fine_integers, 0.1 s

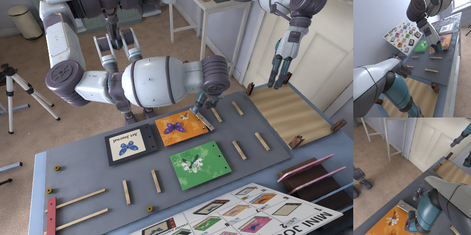R 719 173 854, -7 -37 -93, -31 89 -33, 20, tips 24 30 134, 26 87 136, 8 54 93. L 732 490 942, -1 0 -100, -72 69 0, 119, tips 22 14 152, 30 -130 154, 6 -130 154. Base. Camera 1129 -100 1449, -56 23 -80, 41 91 -3
71861,17268,85384,4448,-29354,5467,2032,2413,2980,13365,2559,8680,13550,832,5423,9267,73249,48962,94155,12272,-28865,-37,11900,2155,1357,15193,2991,-12961,15359,581,-13013,15447,0,0,0

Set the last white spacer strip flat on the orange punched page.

71865,17426,84998,4390,-29463,5883,2069,2425,2947,13376,2560,8703,13558,832,5428,9238,73255,48991,94133,12271,-28864,-32,11900,2154,1357,15193,2991,-12961,15359,581,-13013,15447,1,0,0
